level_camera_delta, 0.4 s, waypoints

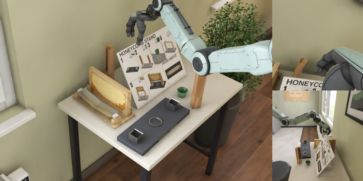R 35 901 1565, -16 98 -8, -44 0 90, 60, tips 20 16 149, 30 96 150, 8 96 150, -13 48 80. Base. Camera 1233, 3 61 79, 100 -5 0

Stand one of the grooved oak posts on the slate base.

R500500500500500500501t500500500i500500500m500500500r501500500 B589500501
